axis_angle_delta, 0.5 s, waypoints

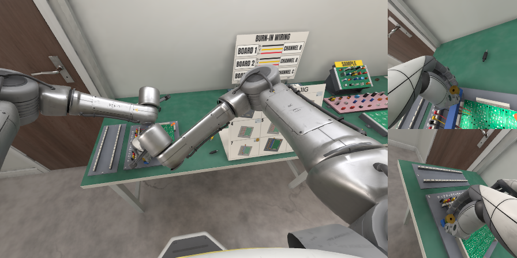R 486 142 47, -1 0 -100, 78 63 -1, 18, tips 16 33 133, 26 68 135, 6 68 135, -11 43 65. L 707 143 47, 0 0 -100, -78 -63 0, 18, tips 16 -33 134, 25 -68 135, 7 -68 135, -11 -44 64. Base. Camera 135 -11 598, 65 -10 -75, -15 -99 0

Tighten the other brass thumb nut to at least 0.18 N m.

right position: 0.0 0.2 0.0; rotation: 0.00 -0.01 -1.00 56.6; gripper: 1.9; thumb: 0.0 0.0 0.0; index: 0.0 0.0 0.0; middle: 0.0 0.1 0.0; ring: 0.0 0.0 0.1
left position: 0.0 0.2 0.0; rotation: 0.00 0.00 -1.00 56.3; gripper: 2.1; thumb: 0.0 0.1 0.0; index: 0.0 -0.1 0.0; middle: 0.0 -0.1 0.0; ring: 0.0 0.1 0.0
base: 0.0 0.0 -0.1
